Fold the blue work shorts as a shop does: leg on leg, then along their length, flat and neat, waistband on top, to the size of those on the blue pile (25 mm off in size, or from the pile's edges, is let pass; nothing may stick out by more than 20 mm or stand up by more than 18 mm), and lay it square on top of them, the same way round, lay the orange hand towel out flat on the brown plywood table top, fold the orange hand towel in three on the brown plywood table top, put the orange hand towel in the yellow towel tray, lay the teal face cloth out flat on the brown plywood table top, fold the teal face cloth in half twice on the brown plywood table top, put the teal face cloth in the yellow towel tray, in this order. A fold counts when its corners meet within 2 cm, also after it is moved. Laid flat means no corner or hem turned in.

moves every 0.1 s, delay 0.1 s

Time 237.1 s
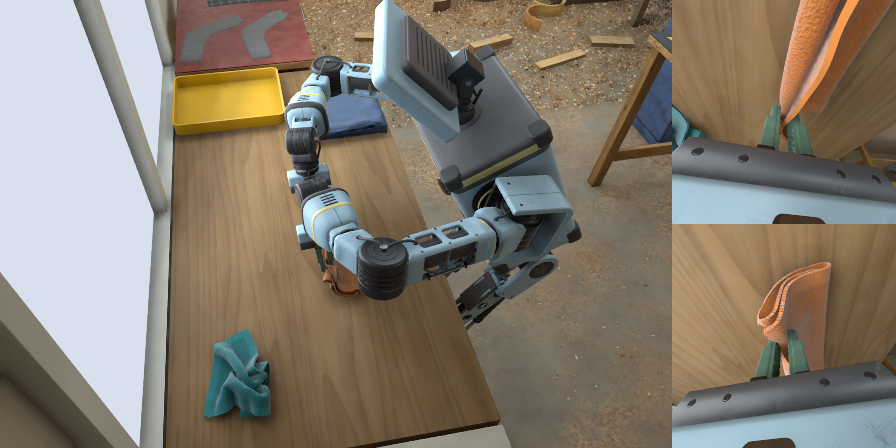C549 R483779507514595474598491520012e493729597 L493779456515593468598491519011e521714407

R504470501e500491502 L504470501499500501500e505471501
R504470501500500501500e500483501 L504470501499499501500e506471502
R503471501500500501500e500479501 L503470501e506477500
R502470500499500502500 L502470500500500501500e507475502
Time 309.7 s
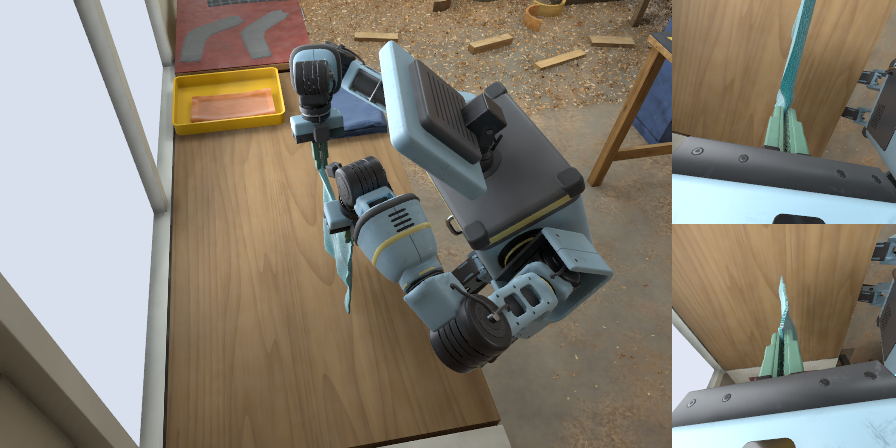C549 R489717484507597477596500529004e496699564 L506717428493597522596500529004e550686355

hold
hold
hold
hold
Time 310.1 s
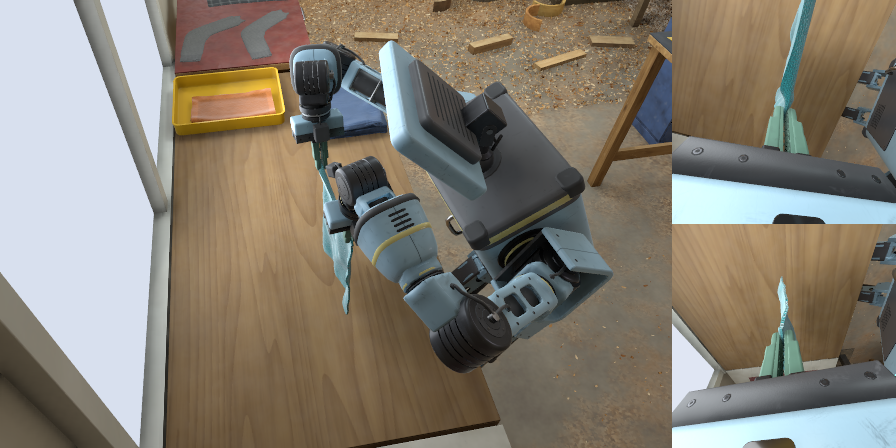C549 R489717484507597477596500529004e496699564 L506717428493597522596500529004e550686355

hold
hold
hold
hold
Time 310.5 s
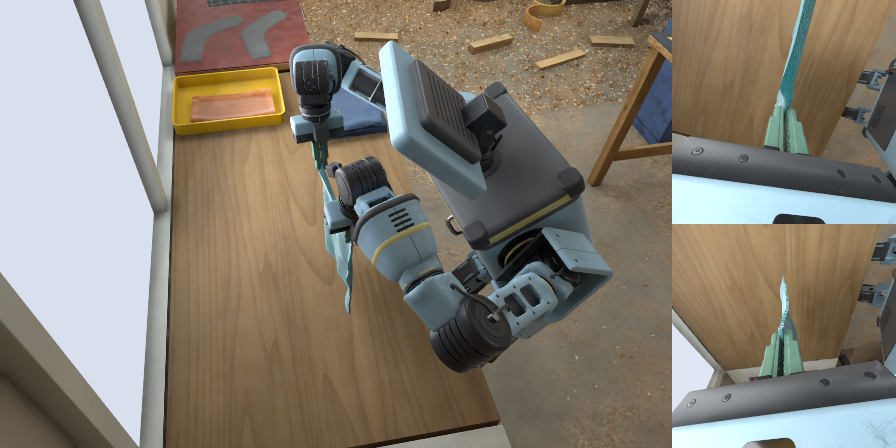C549 R489717484507597477596500529004e496699564 L506717428493597522596500529004e550686355

hold
hold
hold
hold
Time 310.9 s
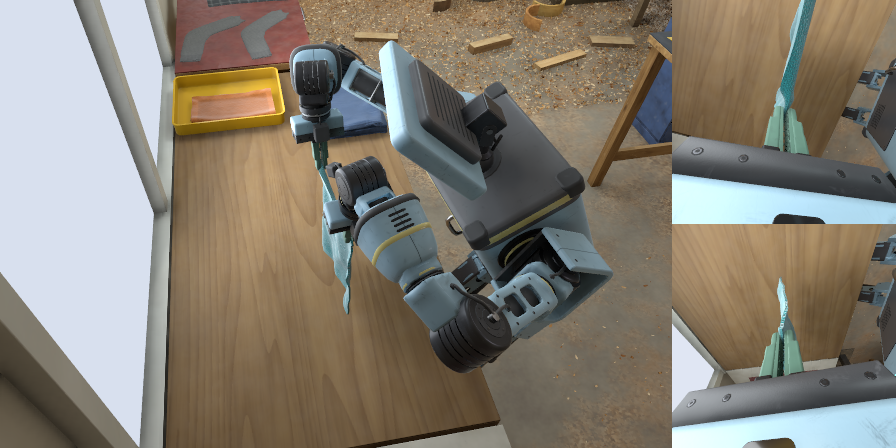C549 R489717484507597477596500529004e496699564 L506717428493597522596500529004e550686355

hold
hold
hold
hold
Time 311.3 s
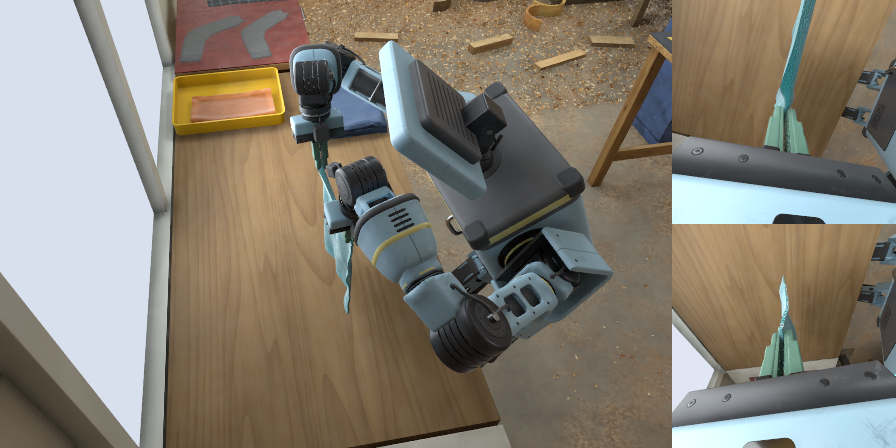C549 R489717484507597477596500529004e496699564 L506717428493597522596500529004e550686355

hold
hold
hold
hold
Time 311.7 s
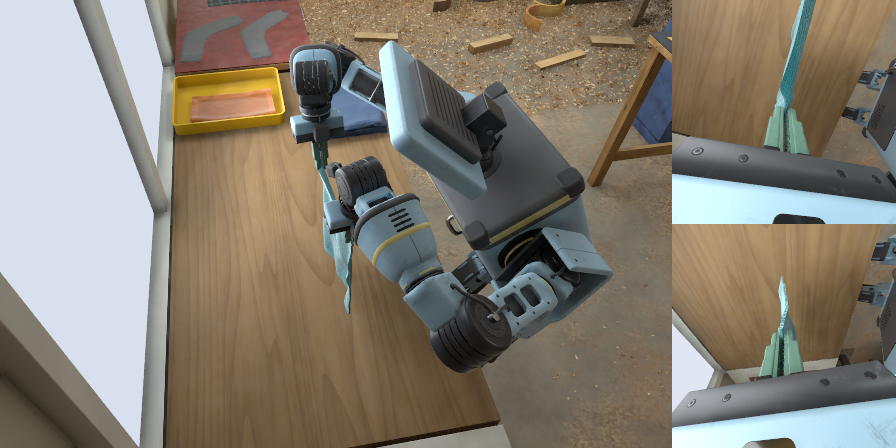C549 R489717484507597477596500529004e496699564 L506717428493597522596500529004e550686355

hold
hold
hold
hold
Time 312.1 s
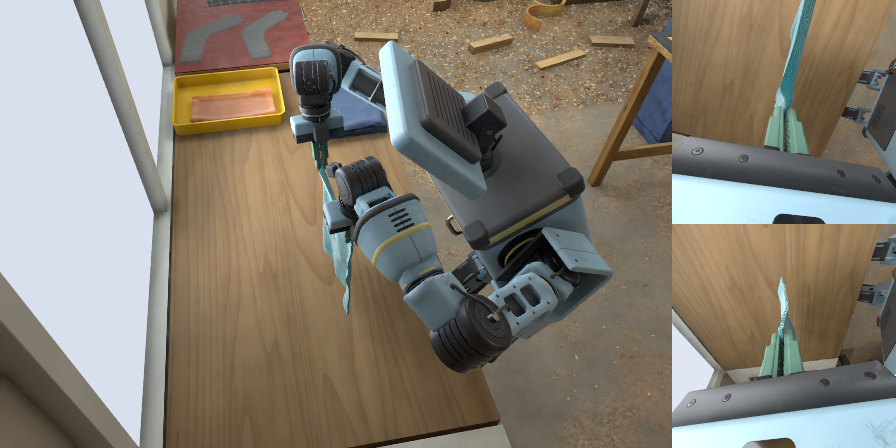C549 R489717484507597477596500529004e496699564 L506717428493597522596500529004e550686355

hold
hold
hold
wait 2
R504501501 L504500501500499499500
